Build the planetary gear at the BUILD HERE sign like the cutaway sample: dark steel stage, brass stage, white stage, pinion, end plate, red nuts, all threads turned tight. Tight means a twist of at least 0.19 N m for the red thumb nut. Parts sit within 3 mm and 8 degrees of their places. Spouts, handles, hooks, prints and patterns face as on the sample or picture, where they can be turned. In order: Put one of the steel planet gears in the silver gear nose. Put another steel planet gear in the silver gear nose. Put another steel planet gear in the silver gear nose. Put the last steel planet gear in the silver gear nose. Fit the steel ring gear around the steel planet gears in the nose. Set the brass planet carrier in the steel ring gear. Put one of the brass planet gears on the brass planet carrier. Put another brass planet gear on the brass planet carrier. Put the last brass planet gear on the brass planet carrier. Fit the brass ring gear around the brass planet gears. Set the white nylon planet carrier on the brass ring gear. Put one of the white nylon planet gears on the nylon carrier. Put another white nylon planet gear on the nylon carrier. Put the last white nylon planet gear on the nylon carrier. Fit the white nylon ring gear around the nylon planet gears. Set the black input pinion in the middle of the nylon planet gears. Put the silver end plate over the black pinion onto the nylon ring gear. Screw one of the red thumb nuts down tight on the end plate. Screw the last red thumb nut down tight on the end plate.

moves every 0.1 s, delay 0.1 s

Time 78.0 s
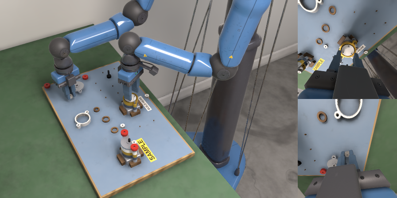C544 R421734503500600500425500434014e486670550 L482720491500600500551500586039e560679481

R539467490 L504484482500493500500
R546478488 L507494469500488500500
R550490486 L510499458500484500500
R552497485 L511500451500481500500
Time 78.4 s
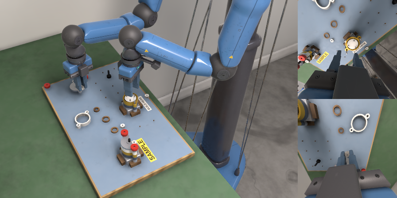C544 R437721499500600500425500434014e496674552 L484712483499600500542500591039e560679480

R552499485 L511500450499481500500
R551500486 L511501452499481500500
R552501486 L510502454500482500500
R550501487 L508505463500486499500
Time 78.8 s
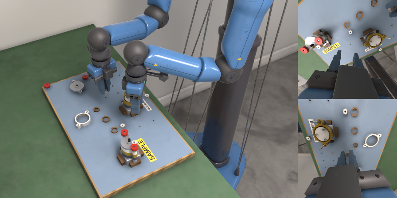C544 R460720493500600500425500434014e507677556 L489713462499600500514500599039e564679477

R545500488500499499500 L505511477499491499500
R534500491 L503511489499496499500
R520500495 L501506496
R508500498 L500501500500500500500
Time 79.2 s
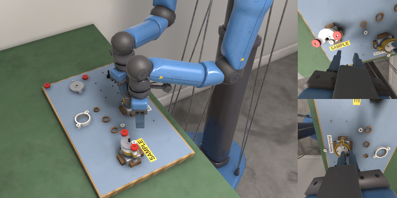C544 R480720488500600500425500433014e513678559 L492716450500600500499500600039e564679476

hold
hold
hold
hold
